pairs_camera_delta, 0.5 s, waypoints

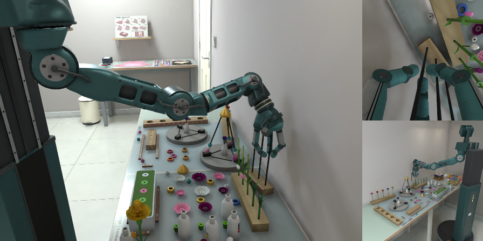R 301 109 950, 13 92 37, -61 -22 76, 14, tips 0 -16 153, 13 8 153, -13 8 153. Base. Camera 620, -3 -93 -36

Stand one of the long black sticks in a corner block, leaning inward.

position x=+0 y=+0 z=+0 grip=-14 thumb thumb_x=+0 thumb_y=+9 thumb_z=+0 index index_x=-9 index_y=-5 index_z=+0 middle middle_x=+9 middle_y=-5 middle_z=+0 | base forward=+0 left=+0 turn_left=+0.0
